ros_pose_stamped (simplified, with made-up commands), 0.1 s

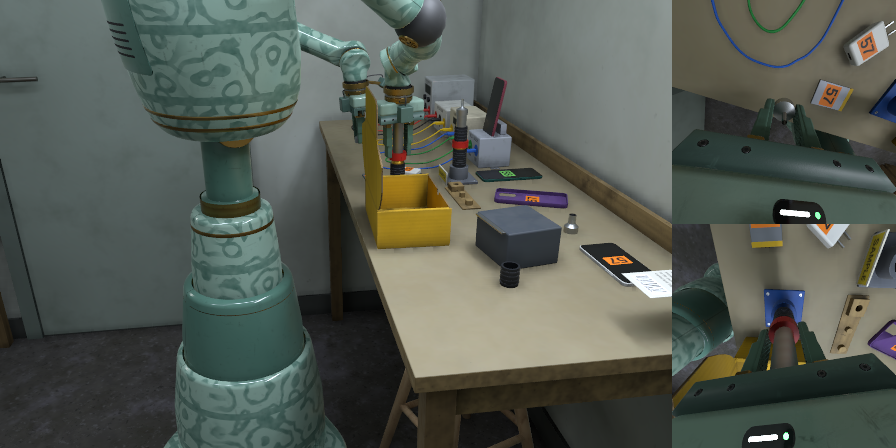R 416 -33 935, 1 1 -100, 98 -18 1, 39. L 465 202 910, 6 -2 -100, -32 -95 0, 28. Base. Camera -440 -1150 1346, 48 79 -39, 85 -53 -3
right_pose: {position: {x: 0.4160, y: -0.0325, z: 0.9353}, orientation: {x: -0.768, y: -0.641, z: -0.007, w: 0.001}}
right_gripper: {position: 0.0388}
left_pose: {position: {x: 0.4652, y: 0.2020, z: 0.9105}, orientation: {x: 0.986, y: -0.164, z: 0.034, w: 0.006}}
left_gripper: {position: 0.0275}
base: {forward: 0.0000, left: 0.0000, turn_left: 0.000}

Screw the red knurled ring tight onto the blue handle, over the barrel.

right_pose: {position: {x: 0.4165, y: -0.0325, z: 0.9339}, orientation: {x: -0.900, y: -0.436, z: -0.002, w: 0.006}}
right_gripper: {position: 0.0308}
left_pose: {position: {x: 0.4651, y: 0.2018, z: 0.9104}, orientation: {x: 0.986, y: -0.164, z: 0.034, w: 0.005}}
left_gripper: {position: 0.0178}
base: {forward: 0.0000, left: 0.0000, turn_left: 0.001}
